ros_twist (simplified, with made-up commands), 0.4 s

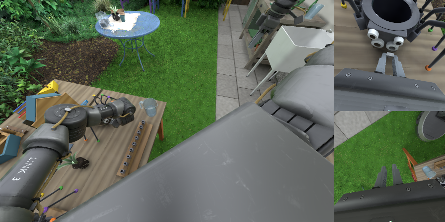R 395 -704 426, 12 7 -99, -54 84 0, 16. L 607 89 38, 60 40 -70, 55 -83 0, 18. Base. Camera 110 -36 717, 46 -28 -84, -51 -86 0

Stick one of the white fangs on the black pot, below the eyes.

right_twist: {linear: {x: 0.000, y: 0.000, z: 0.000}, angular: {x: 0.00, y: 0.00, z: 0.00}}
right_gripper: {position: 0.016}
left_twist: {linear: {x: 0.029, y: 0.018, z: -0.002}, angular: {x: 0.01, y: -0.01, z: -0.03}}
left_gripper: {position: 0.010}
cmd_vel: {linear: {x: 0.000, y: 0.000}, angular: {z: 0.000}}
